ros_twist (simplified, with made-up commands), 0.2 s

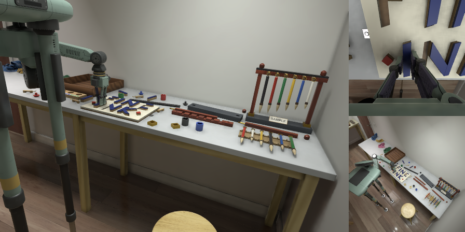R 524 -119 841, 0 0 -100, -26 -97 0, 17. Base. Camera -609 -654 1243, 93 8 -36, 12 -99 8

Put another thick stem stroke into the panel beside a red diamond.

twist: {linear: {x: 0.000, y: 0.000, z: -0.017}, angular: {x: 0.00, y: 0.00, z: 0.00}}
gripper: {position: 0.000}
cmd_vel: {linear: {x: 0.000, y: 0.000}, angular: {z: 0.00}}
